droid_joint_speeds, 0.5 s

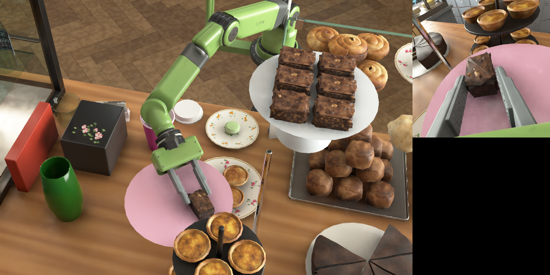R joints 26 64 51 56 72 53, 670 -105 120, 69 61 -39, 66 -75 0, 42. Camera 1327 29 1094, -65 -12 -75, -21 98 3

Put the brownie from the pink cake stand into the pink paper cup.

[0.09, -0.27, -0.02, -0.63, 0.22, 0.34, 0.60]
